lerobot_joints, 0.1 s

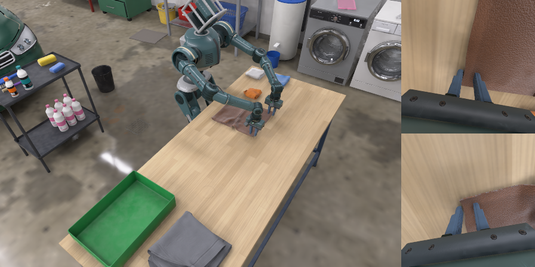R joints 81 25 -107 60 -85 70 -55, 561 -197 15, -5 0 -100, -100 0 5, 24. L joints 74 3 -94 43 85 -77 -49, 565 47 14, -6 -1 -100, -100 0 6, 24. Torso joints 412. Base. Camera 1149 -1467 1350, -45 56 -69, 80 59 -4
{"right_j1.pos": 80.9, "right_j2.pos": 25.1, "right_j3.pos": -107.5, "right_j4.pos": 60.1, "right_j5.pos": -84.7, "right_j6.pos": 69.6, "right_j7.pos": -55.1, "right_grip.pos": 22, "left_j1.pos": 74.2, "left_j2.pos": 3.2, "left_j3.pos": -94.4, "left_j4.pos": 43.2, "left_j5.pos": 85.5, "left_j6.pos": -77.2, "left_j7.pos": -48.9, "left_grip.pos": 22, "t1.pos": 412.3, "forward.pos": 0.0, "left.pos": 0.0, "turn_left.pos": 0.0}

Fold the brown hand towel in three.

{"right_j1.pos": 80.8, "right_j2.pos": 25.5, "right_j3.pos": -107.6, "right_j4.pos": 60.8, "right_j5.pos": -85.0, "right_j6.pos": 69.2, "right_j7.pos": -54.8, "right_grip.pos": 16, "left_j1.pos": 74.0, "left_j2.pos": 3.7, "left_j3.pos": -94.5, "left_j4.pos": 44.2, "left_j5.pos": 85.3, "left_j6.pos": -77.0, "left_j7.pos": -48.5, "left_grip.pos": 15, "t1.pos": 411.9, "forward.pos": -0.1, "left.pos": 0.2, "turn_left.pos": 0.0}
